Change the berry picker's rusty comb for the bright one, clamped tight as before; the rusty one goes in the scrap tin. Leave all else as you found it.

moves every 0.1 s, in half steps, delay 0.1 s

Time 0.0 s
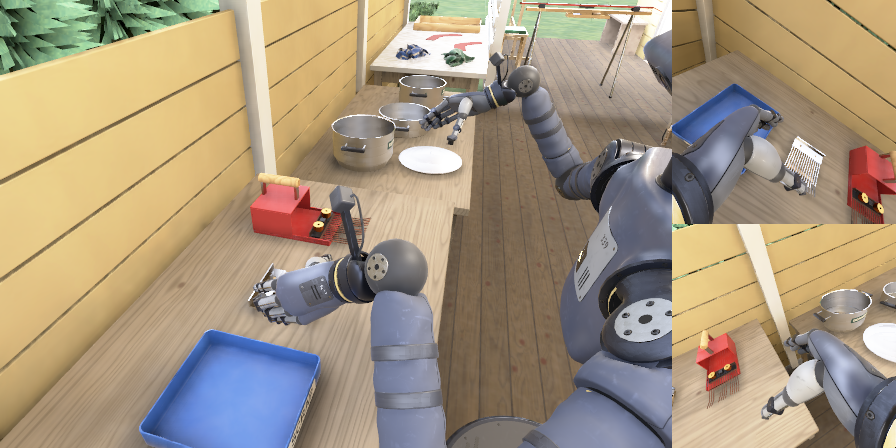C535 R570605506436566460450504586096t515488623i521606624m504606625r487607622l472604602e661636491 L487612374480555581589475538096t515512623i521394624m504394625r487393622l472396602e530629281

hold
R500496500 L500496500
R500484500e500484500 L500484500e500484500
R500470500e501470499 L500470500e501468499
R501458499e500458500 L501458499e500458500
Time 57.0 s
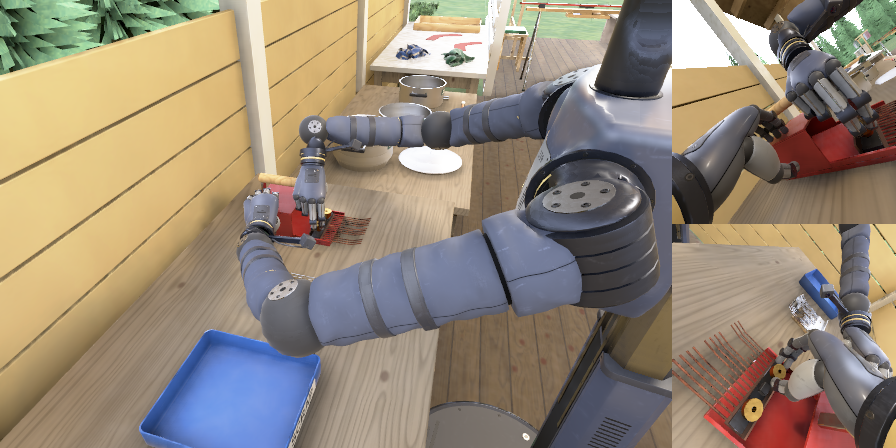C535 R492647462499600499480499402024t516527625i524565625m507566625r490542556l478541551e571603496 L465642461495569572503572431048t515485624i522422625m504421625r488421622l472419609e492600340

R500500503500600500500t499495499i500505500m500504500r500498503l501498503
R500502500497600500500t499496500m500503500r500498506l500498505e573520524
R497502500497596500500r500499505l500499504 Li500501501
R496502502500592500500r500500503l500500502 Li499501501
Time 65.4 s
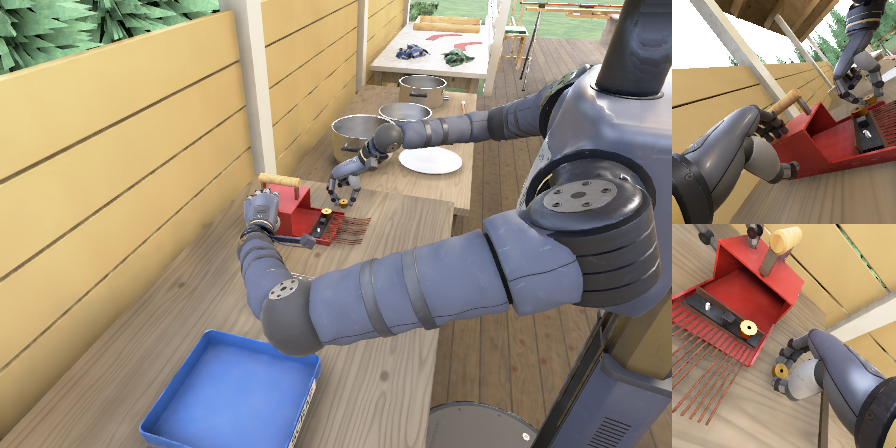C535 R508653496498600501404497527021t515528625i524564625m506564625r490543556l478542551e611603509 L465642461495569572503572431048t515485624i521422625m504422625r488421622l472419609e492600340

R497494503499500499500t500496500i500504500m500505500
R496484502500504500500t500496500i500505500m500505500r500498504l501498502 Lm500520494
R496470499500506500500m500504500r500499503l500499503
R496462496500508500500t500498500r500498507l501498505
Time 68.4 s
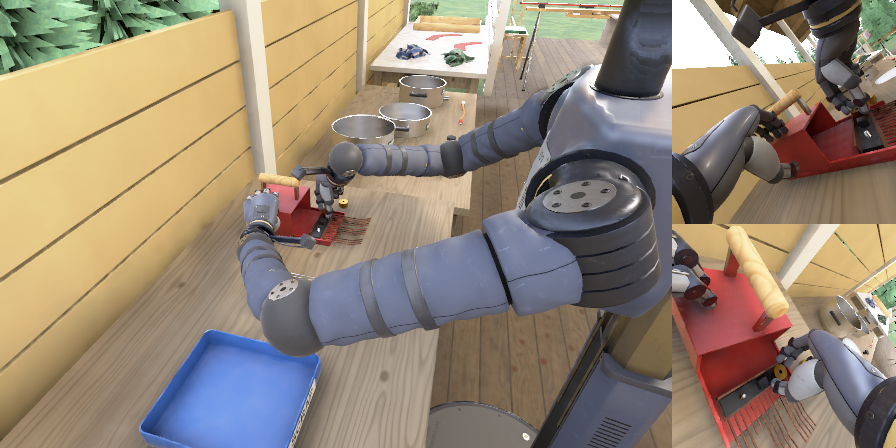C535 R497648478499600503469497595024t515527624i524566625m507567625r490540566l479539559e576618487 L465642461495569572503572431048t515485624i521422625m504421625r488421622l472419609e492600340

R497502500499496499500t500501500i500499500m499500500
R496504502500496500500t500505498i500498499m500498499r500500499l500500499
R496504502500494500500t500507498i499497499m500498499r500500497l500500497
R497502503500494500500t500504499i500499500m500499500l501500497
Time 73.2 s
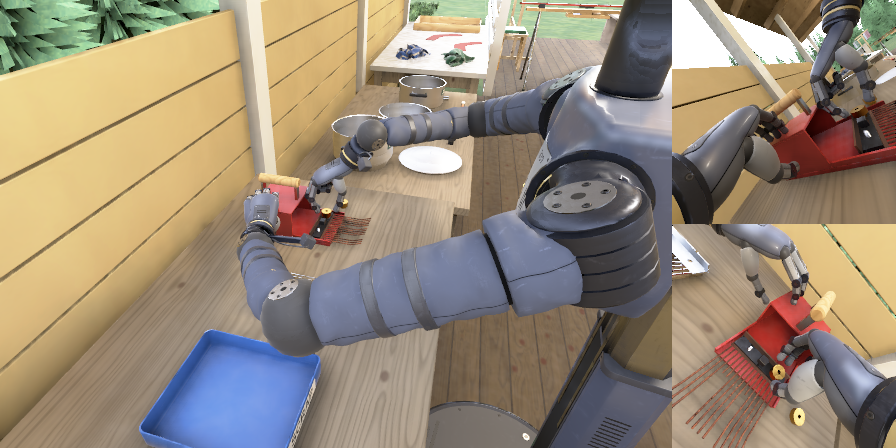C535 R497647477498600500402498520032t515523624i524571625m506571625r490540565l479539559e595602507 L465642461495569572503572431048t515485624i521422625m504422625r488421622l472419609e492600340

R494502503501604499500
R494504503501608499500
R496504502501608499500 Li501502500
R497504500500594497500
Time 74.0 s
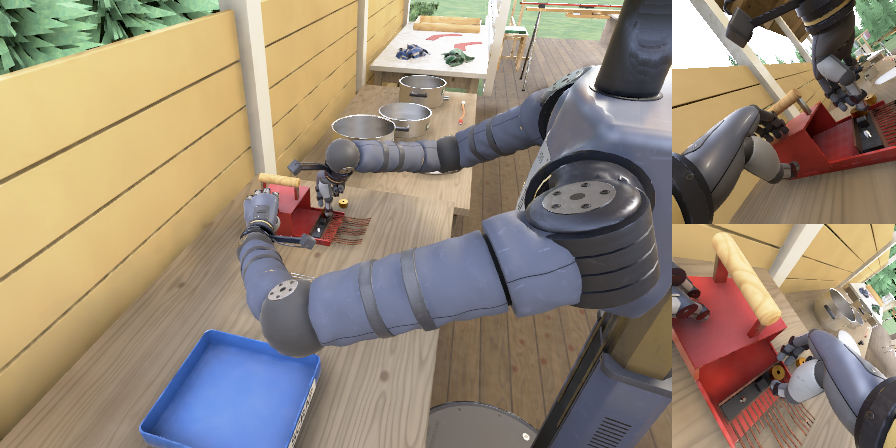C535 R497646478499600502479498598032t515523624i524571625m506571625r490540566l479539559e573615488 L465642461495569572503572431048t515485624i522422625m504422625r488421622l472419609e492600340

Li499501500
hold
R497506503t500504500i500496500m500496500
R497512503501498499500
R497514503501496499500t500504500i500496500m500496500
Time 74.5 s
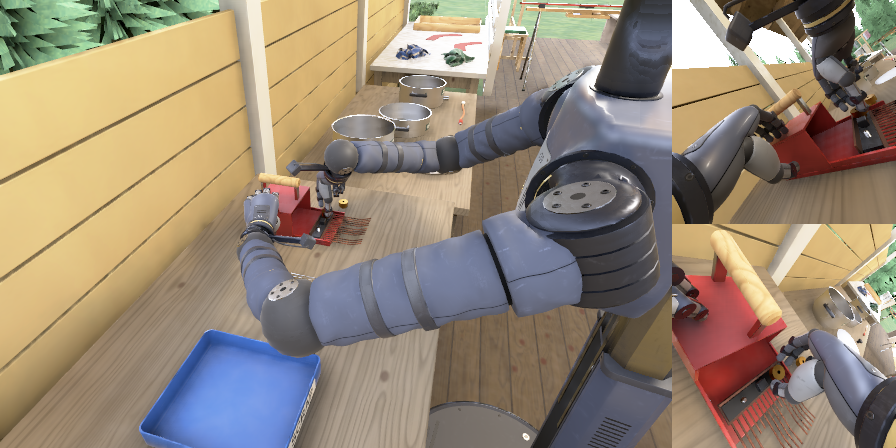C535 R497647478499600503479497598027t516526624i524568625m506568625r490540566l479539559e573615487 L465642461495569572503572431048t515485624i521422626m504422625r488421622l472419609e492600340

R497510503499496499500t499504500i500496500m501496500
R497504503499496499500i500496500m501496500
R496502502500494500500t500499500i499500500m500501500
Rt500503499i499500500m500500499r500500499
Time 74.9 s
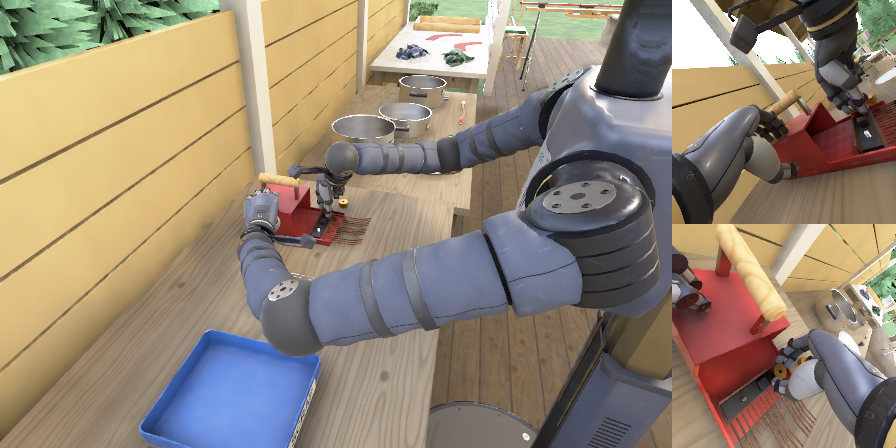C535 R497648478500600503475497597022t515528624i524564625m507564625r490540566l479539559e574615488 L465642461495569572503572431048t515485624i521422626m504422625r488421622l472419609e492600340

R499504501500496500500t501505498i499499499m500499499r500500497l501501498
R499502501500476500500t500505499l501500497e518490522
R497502503500444500500t500503499m500499500r500500497l501500497
R496502504499420499500t500503500r500500497l500500498
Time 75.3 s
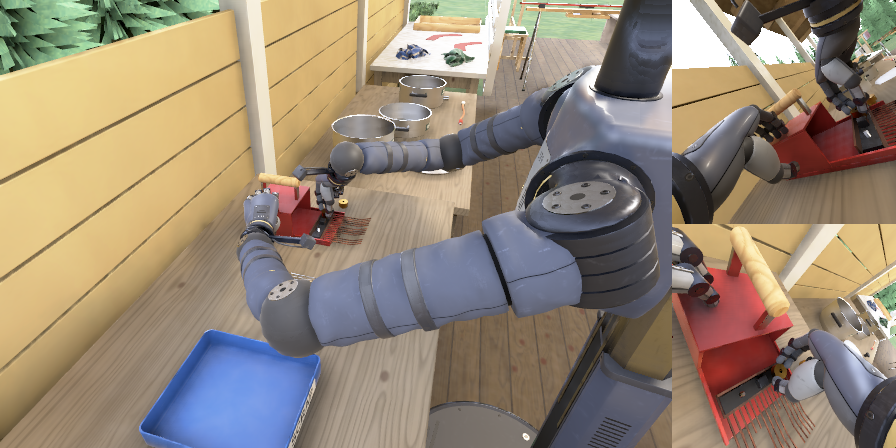C535 R497648478499600503455497589020t515529624i523564625m507565624r490540563l479539557e578613493 L465642461495569572503572431048t515485624i521422626m504421625r488421622l472419609e492600340

R497504503499404499500t500505499i500498500m500499500l500500498
R499504504499396501500m500498499r500500497l500501498e576456559
R499502504499394501500t498506498i500498500m500497499l501501498
R499502504497400500500t498507498r500501497l501501498 Li500502499
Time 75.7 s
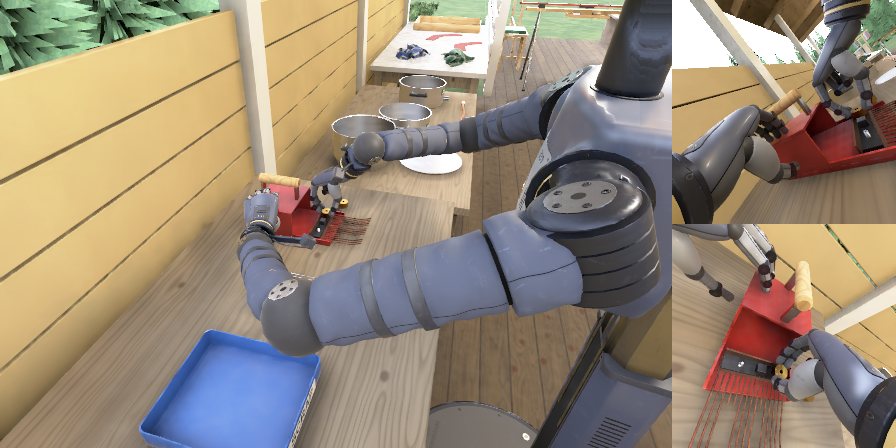C535 R497648477498600502406498534018t517531624i523563625m507564624r490540560l479540554e593605505 L465642461495569572503572431048t515485624i521422626m504421625r488421622l472419609e492600341

R497504506499408499500i500497499m500496499l500501498e528448534
R497502506500414500500t497508498i500496499m500495499r500501498
R497502506499418501500r500501498l500501498 Li500501500
R496504507497422500500
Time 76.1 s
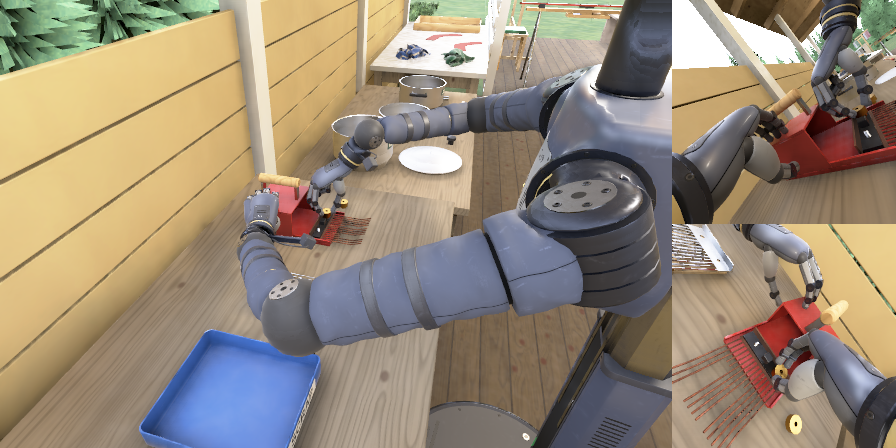C535 R497648477498600501405498468017t516531623i524562625m507564625r490541557l478541552e596596510 L465642461495569572503572431048t515485624i521422625m504421625r488421622l472419609e492600340

R495502506497420500500m499494498r500501499l500501499
R493502505499416501500r500501499 Lm501521494
R493502505499412501500
R493502505499404499500
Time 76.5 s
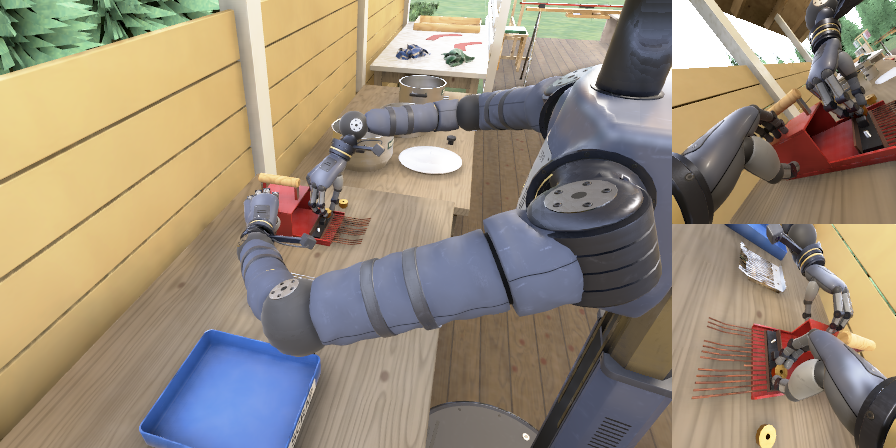C535 R497648478498600499442498419017t516531624i524562625m506564625r490542556l478542551e587596508 L465642461495569572503572431048t515485624i521422625m504422625r488421622l472419609e492600341

R492504503499400499500
R492502503500416500500 Li500501501
R493502502500440500500
R494502500499468499500
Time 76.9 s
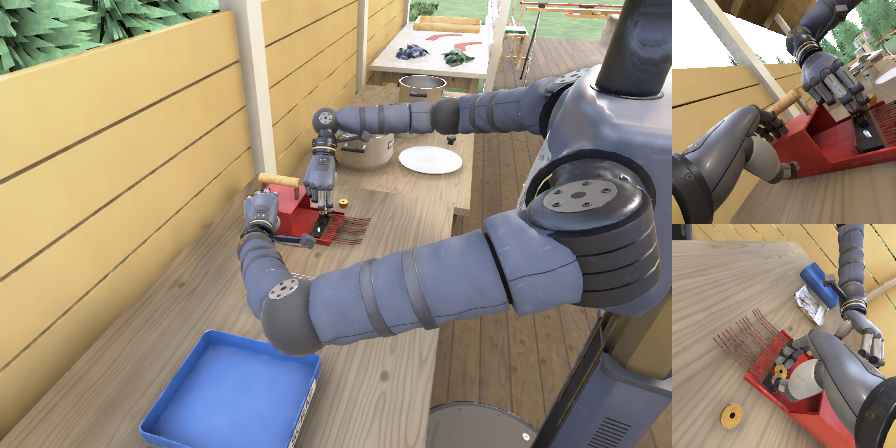C535 R497648478499600498499498400017t517531624i524562625m506563625r490542556l478542551e571595500 L465642461495569572503572431048t515485624i521422626m504422625r488421622l472419609e492600341

hold
Li500501500
Rt496508498r499501500
Rt496506498m500496498
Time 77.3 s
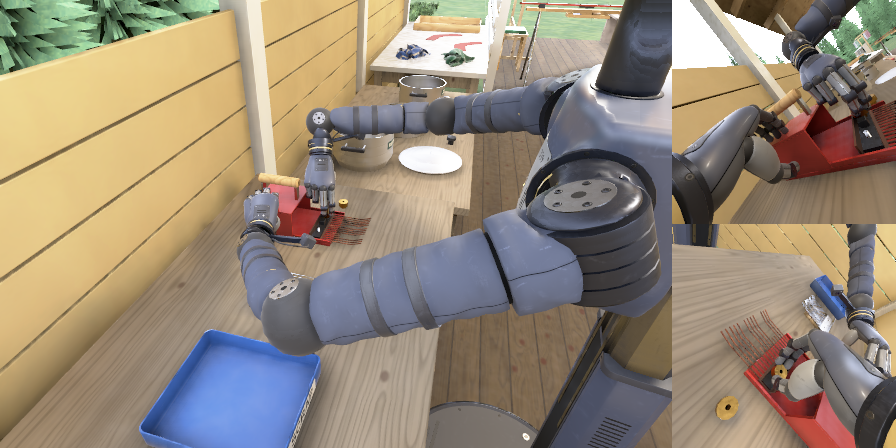C535 R497648478500600498503498400017t517531624i524562625m506563625r490542556l478542551e570595499 L465642461495569572503572431048t515485624i521422626m504422625r488421622l472419609e492600340

Rt499502500i500499500m500499500r500501500
R493500499500506500500t500499500i500501500m500501500r501499500
R493498502500536500500t500498500i500502500m500502500e532500521
R494496500500568500500t500497500i500504500m500504500 Li500500499m500520495
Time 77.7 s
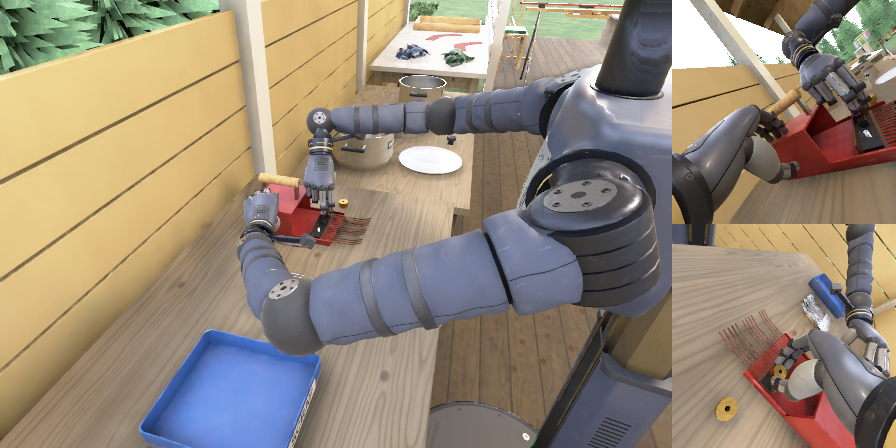C535 R497648478499600498492498400020t517529624i524563625m506564625r491542556l478542551e573594501 L465642461495569572503572431048t515485624i521422626m504422625r488421622l472419609e492600340

R499496501500588500500t500497500i500505500m500505500
R499496501500598500500t499496500i500505500m500505500r500498502l500500502
R499500501497594500500t499496500i500504500r500499506l501498505e575492531 Li500501500m501520495
R497502500497584500500t498497500r499499505l501497505
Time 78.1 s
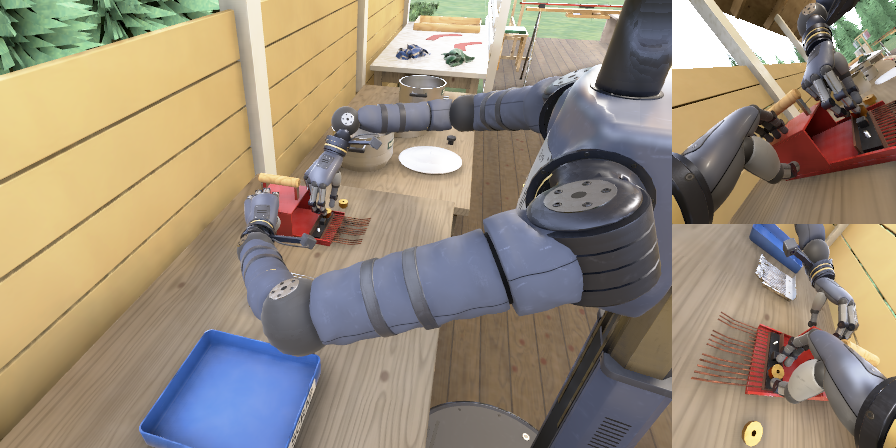C535 R497647478498600499430498429030t516525624i524569625m506570625r491540559l478541553e590595509 L465642461495569572503572431048t515485624i521422625m503422625r488421622l472419609e492600340

R497504500500580500500i500502501m500501501l500499504e541500511
R497504500500578500500r500500502l500500503
R497502500499578499500r500500502l500500502
R497502500499580499500r500500502l500500502
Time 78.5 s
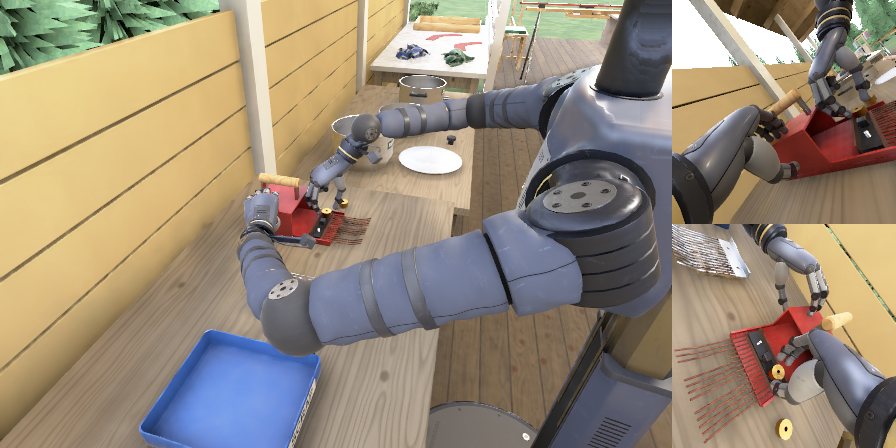C535 R497647478498600500402498480033t515523624i524571626m506571626r490540563l478540558e596595511 L465642461495569572503572431048t515485624i521422625m504422625r488421622l472419609e492600340

R493502502500586500500r500500502
R493502502501592501500r500500502l500500501
R494502503500600500500r500500502
R494504503500606500500
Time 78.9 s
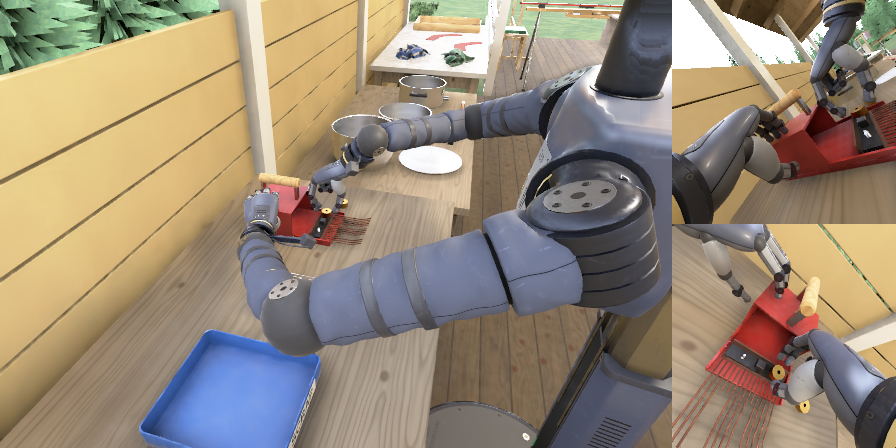C535 R497646478498600501412497547033t515523624i524571626m506571626r490540565l478540559e591603505 L465642461495569572503572431048t515485624i521422625m504422625r488421622l472419609e492600340

R494504503501608499500l501499501
R496504502500604497500e417532437
R497504500500584497500
R499502501501558496500 Li500501501
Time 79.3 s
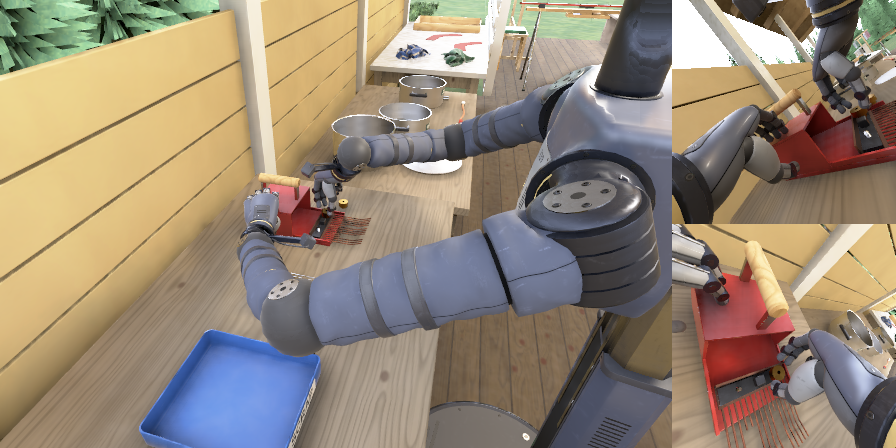C535 R497646478498600502467498594033t515523624i524571626m506571626r490540566l479539560e575611493 L465642461495569572503572431048t515485624i521422625m504422625r488421622l472419609e492600340

R499502501501530496500
R497504503
R497504503
hold
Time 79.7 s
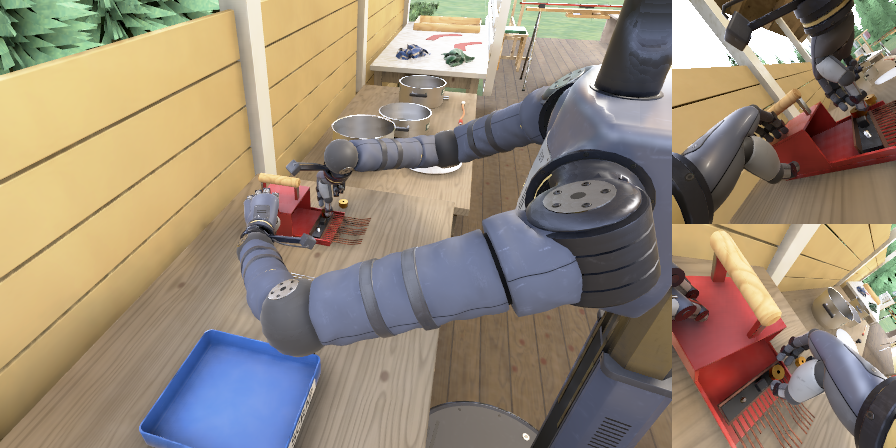C535 R497646478500600503479497598033t515523624i524571626m506571626r490540566l479539560e572612490 L465642461495569572503572431048t515485624i521422626m504422625r488421622l472419609e492600340

Rt500503501i500494500m500495500
R496510502500498500500t500504501 Li500501499
R497516503500496500500t500504500i500493499m500494499
R497512503500496500500t500506500m500495500
R497506503500496500500t500505499i500497499m500498499l500500499
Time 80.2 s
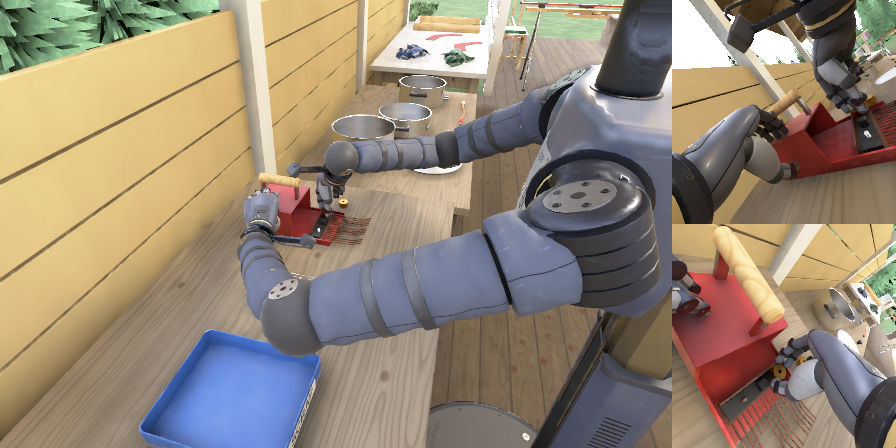C535 R497648478500600503478497597023t515527625i524564625m506565625r490540566l479539560e573612490 L465642461495569572503572431048t515485624i521422625m504422625r488421622l472419609e492600340

R497504503499496499500t500508498i499496499m500497499r500500498l500500498 Lm501519496
R497502503499496499500t501511497i499494499m500496498r500500497l501500497
R496502502500496500500r500500497
R496502502500490500500t501511497i499493498m500495498r500500497l501500497 Li500502500
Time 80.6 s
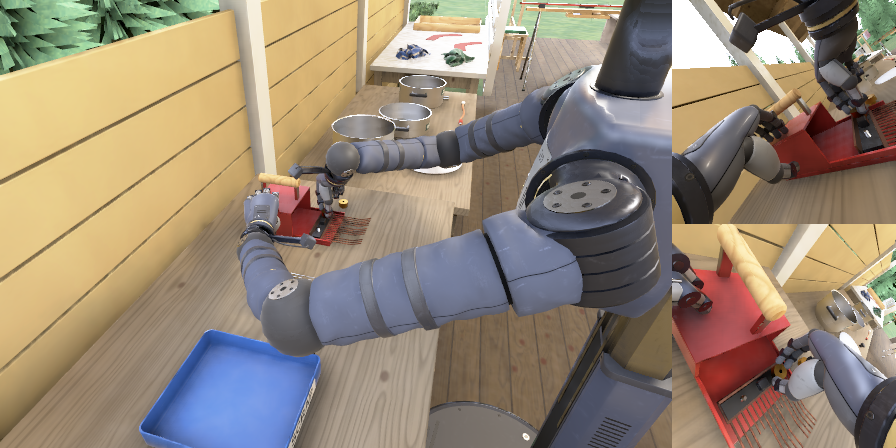C535 R497648478500600502475498597019t515529624i524563625m506563625r490540564l479539557e574612490 L465642461495569572503572431048t515485624i521422625m504421625r488421622l472419609e492600340

R497502503500462500500i499493498r500500497
R497502503500430500500m500496499r500500497l500500498e553478549
R497502503499408499500r500500497l500500498 Lm501520495
R497504503499398499500
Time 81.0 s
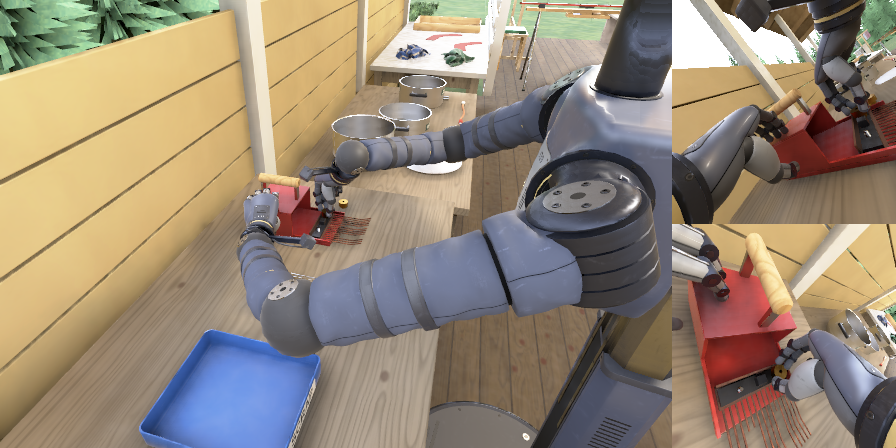C535 R497648478499600503441497581018t515529624i524562625m506563625r490540560l479539555e583608499 L465642460495569572503572431048t515485624i521422625m504421625r488421622l472419609e492600340

R499504501499396501500r500501497l500501498e570454554
R499502501497396500500
R497502503497404500500
R497504503497414500500t500511497r499501499l500501499e518454525
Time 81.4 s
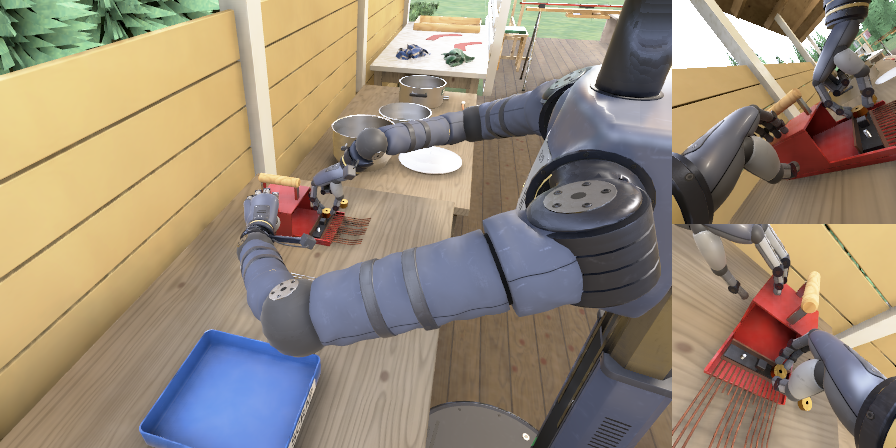C535 R497648478499600501401498516018t516530624i524563625m506563625r490541557l479540552e595598509 L465642461495569572504572431048t515485624i521422625m504422625r488421622l472419609e492600340

R497504503499420499500
R497504503500424500500
R497504503499426501500r500501499l500501499 Lm500520495
R496504504497422500500
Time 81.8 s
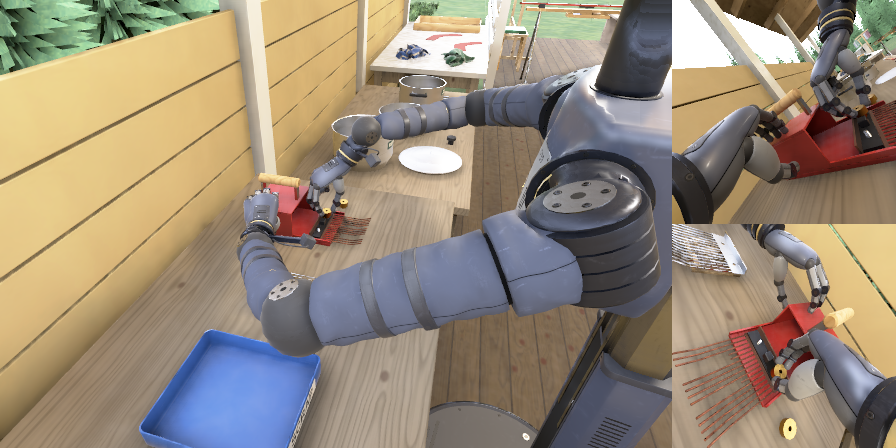C535 R497648478498600500410498457018t516530624i524563625m506563625r490541557l478541552e594593511 L465642461495569572504572431048t515485624i521422625m505421625r488421622l472419609e492600340

R494502503499418499500
R496502502500414500500
R496502502500404500500
R496502502500402500500
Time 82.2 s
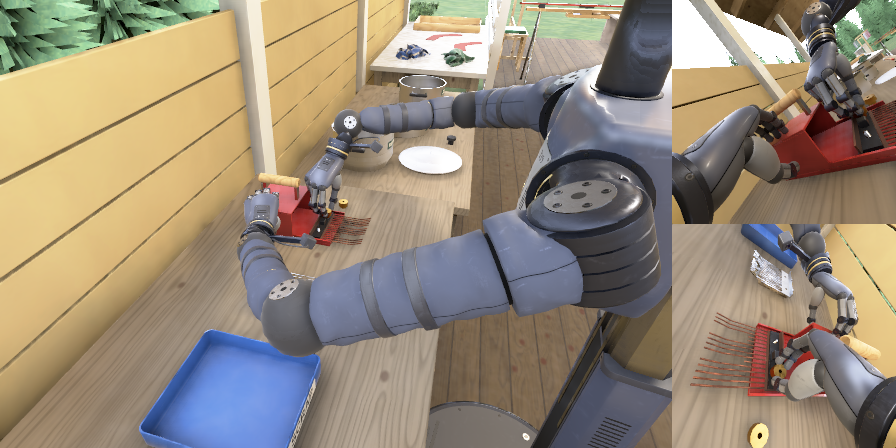C535 R497648478498600498452498412018t516530624i524563625m506563625r490542556l478542551e581594506 L465642461495569572503572431048t515485624i521422625m504422625r488421622l472419609e492600340

R496502502499422499500
R496502502499446499500t498511497r500501500
R496502502501472499500
hold
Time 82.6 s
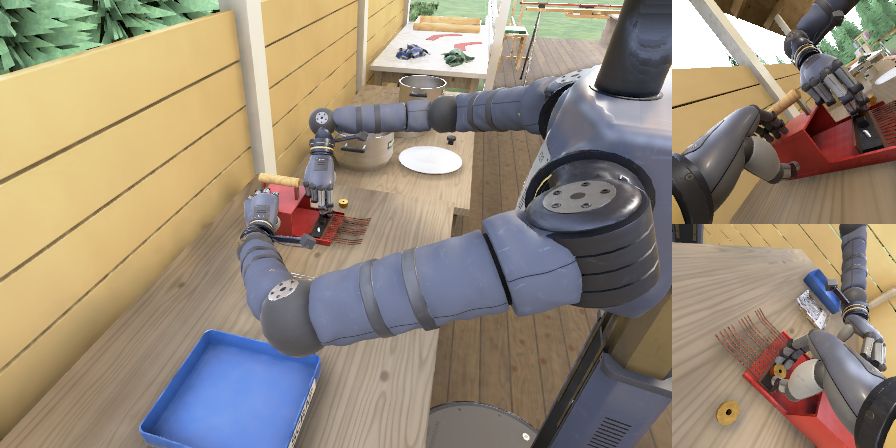C535 R497648478499600497502497400018t516530624i524563625m506562625r490542556l478542551e569593500 L465642461495569572503572431048t515485624i521422625m504422625r488421622l472419609e492600340

R497502500501498499500
hold
Rt499508498i499495499m500498499
R496502502500502500500t500502500i500499500m500499500
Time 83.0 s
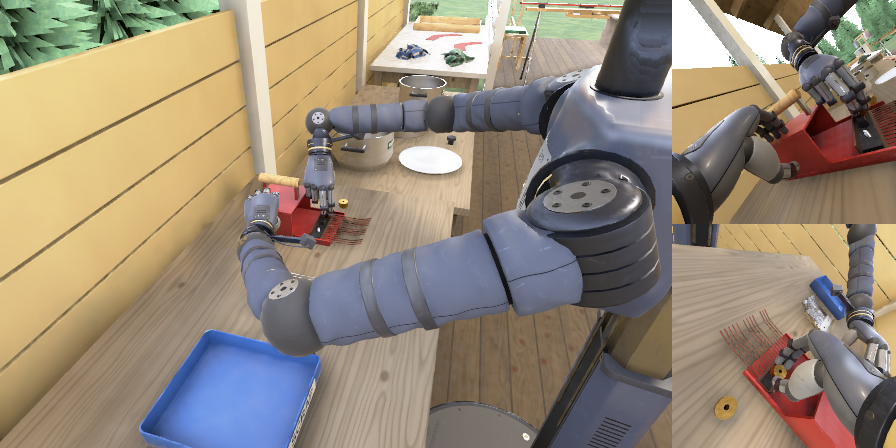C535 R497648478500600497504498400018t515530624i524563625m506562625r490543556l478542551e569593500 L465642461495569572503572431048t515485624i521422625m504422625r488421622l472419609e492600340

R496500502500512500500t500499500i500501500m500501500e510494510
R496498502500542500500t500498500i500502500m500503500 Li500501500
R496496502500572500500t500497500i500504500m500504500 Li500501501
R500498503500592500500t500496500i500506500m500505500
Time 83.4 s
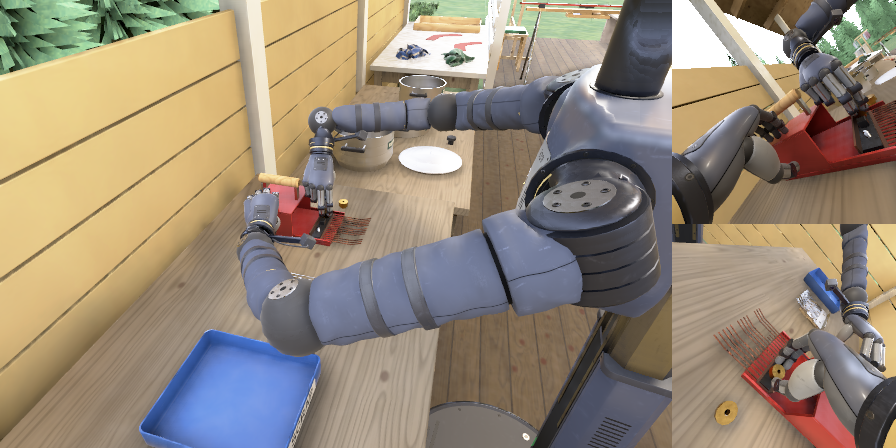C535 R496647478499600498481498402022t515527625i524564625m506564625r490543556l478542551e577593505 L465642461495569572503572431048t515485624i521422625m504422625r488421622l472419609e492600340

R500498503500598500500t500496500i500506500m500505500r500498504l500499501e585494538
R499500501499592499500m500504500r500499504l501498505
R497502500499584499500r500498507l500498504
R497504500500578500500l500500504 Li500501499m501519495
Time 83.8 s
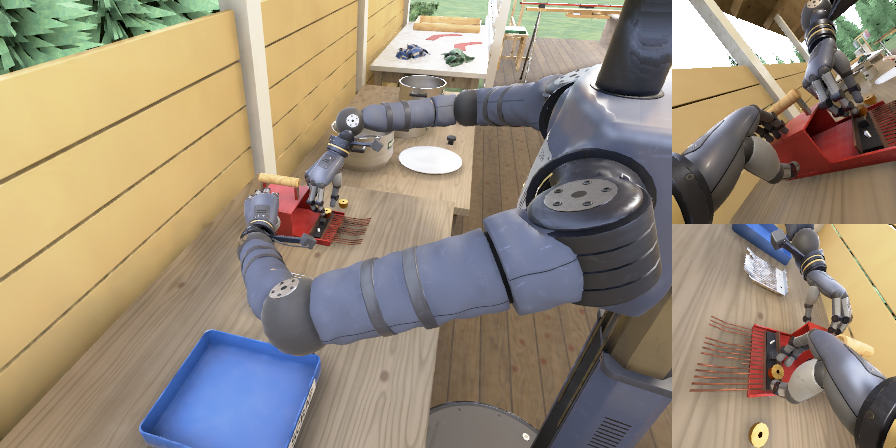C535 R497647478499600499422499437032t515523624i524571626m506570625r490541560l478540554e592592511 L465642461495569572503572431048t515485624i521422626m504422625r488421622l472419609e492600340

R497504500499576501500r500499505l500499504e526508505
R497502500499576501500r500500502l501499504
R497502503500578500500r500500502
R494502503500586500500
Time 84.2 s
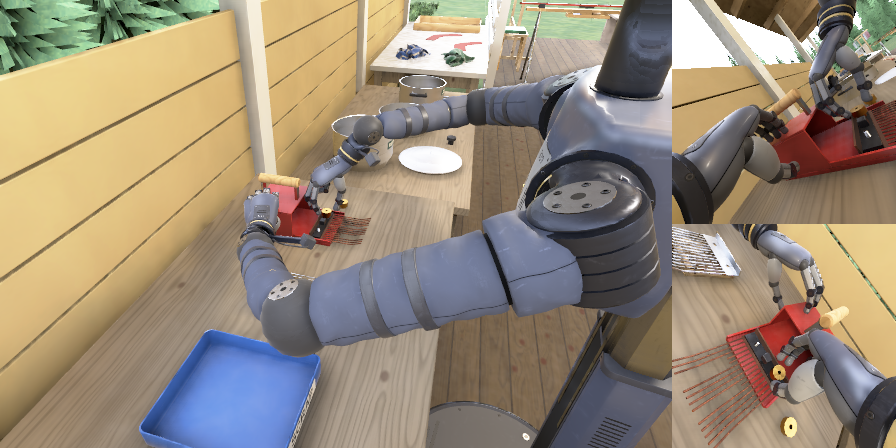C535 R497646478498600500401498489033t515523624i524571626m506571625r490540565l479539559e596594511 L465642461495569572503572431048t515485624i521422625m504422625r488421622l472419609e492600340

R494504503500594500500 Lm501519496
R494502503500600500500
R496502502501606499500
R496504502500608497500e417538442
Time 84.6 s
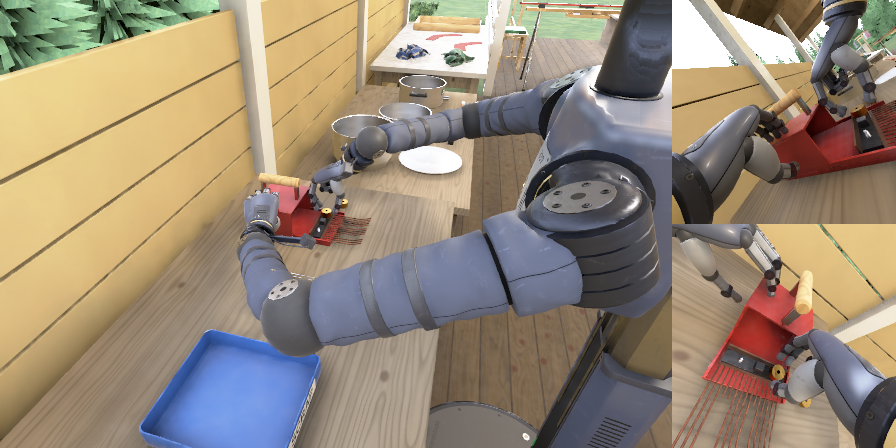C535 R497646478497600501418497558033t515523624i524571626m506571625r490540566l479539559e586604503 L465642461495569572503572431048t515485624i521421625m504421625r488421622l472419609e492600340

R496504502500602497500 Li500502500
R496504502501580499500
R497506500501556496500
R499504501500528497500
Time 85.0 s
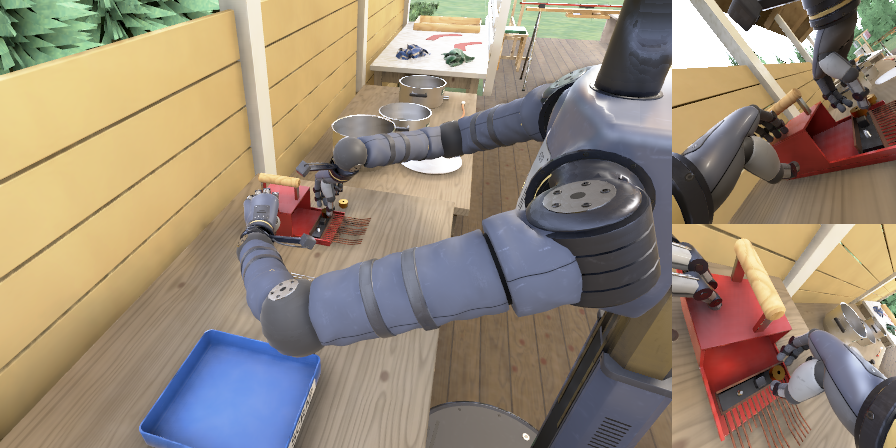C535 R497646478498600502472497596033t515523624i524571626m506571625r490540566l479539559e573609492 L465642460495569572503572431048t515485624i521422625m504421625r488421622l472419609e492600340

hold
hold
hold
R496508502t500505500i500494500m500496500 Lm501520495
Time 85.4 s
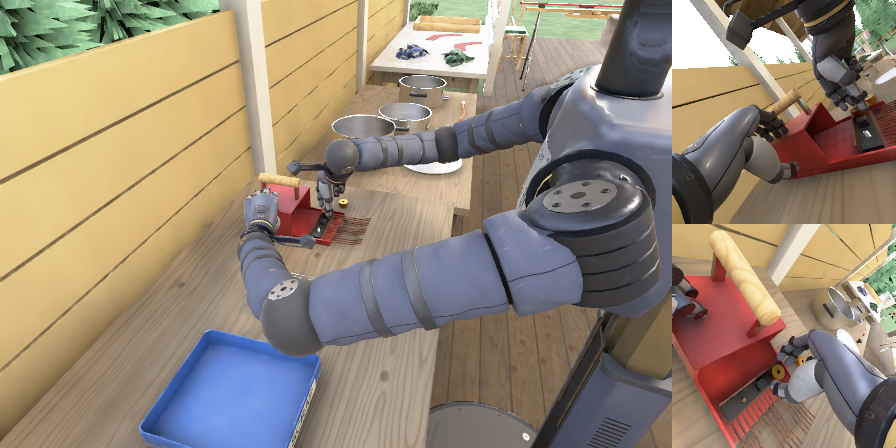C535 R497646478499600502479498598033t515523624i524571626m506571625r490540566l479539559e572610491 L465642461495569572503572431048t515485624i521422625m504421625r488421622l472419609e492600340

R497514503500496497500
R497512503t500505500i500494500m500496500
R497506503500496500500t500505500i500496500m500496500 Lm500520495
R496504502500494500500t500501500i500498500m501500500
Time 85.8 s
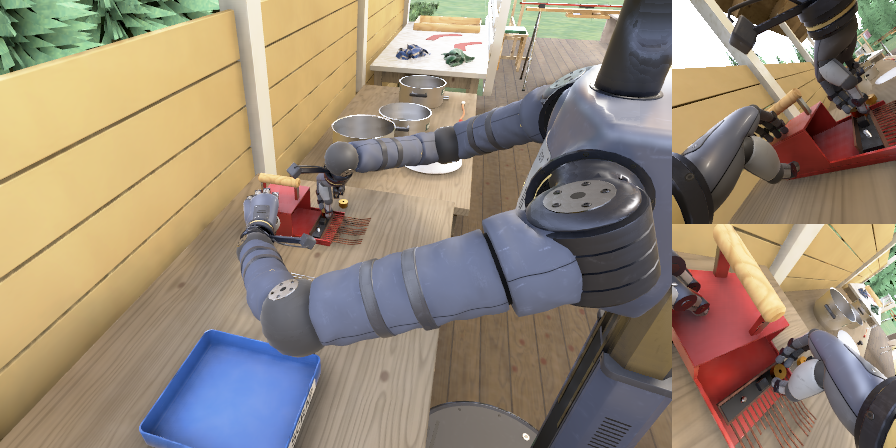C535 R497648478500600502477498597022t515528625i524564626m506566625r490540566l479539559e572610492 L465642461495569572504572431048t515485624i521422625m504421625r488421622l472419609e492600340

R497504503500494500500t500506498i499497499m500498499r500500499l500500499
R497502503500496500500t501510497i499495498m500496498r500500497l500500498
R497502503500490500500m500496499l501500497e506492511
R497502503500462500500i499495499r500500497e527484530
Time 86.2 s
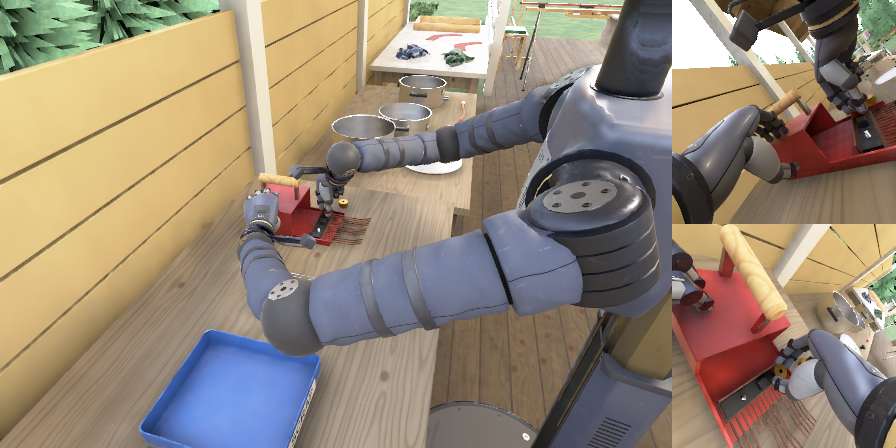C535 R497648478500600503471497596018t516530624i524563625m506565624r490540564l479539557e574609493 L465642461495569572503572431048t515485624i521422625m504421625r488421622l472419609e492600340

R497502503499432499500t500508498r500500497l501501497
R499502504499410499500t500510498m500496499r500500497
R499502504500398500500r500500497l500500498e577460558
R499504504499394501500t499511497i500495499r500500497l500500498
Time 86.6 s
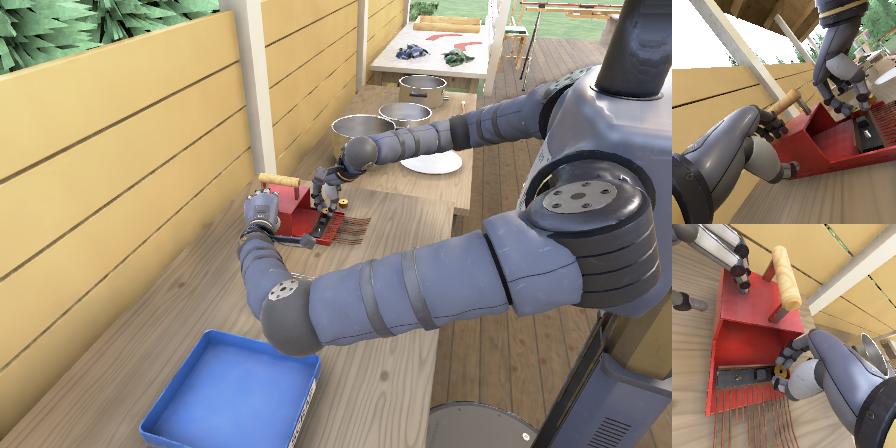C535 R497648478499600503420497560018t517530624i523562625m506564625r490540560l479540554e586603504 L465642461495569572503572431048t515485624i521422625m504421625r488421622l472419609e492600340

R499504504497396500500l500500498 Li500502500
R499504504499406499500e537446534
R497504503500416500500t498510497r500501498l500501499
R496504504497422500500
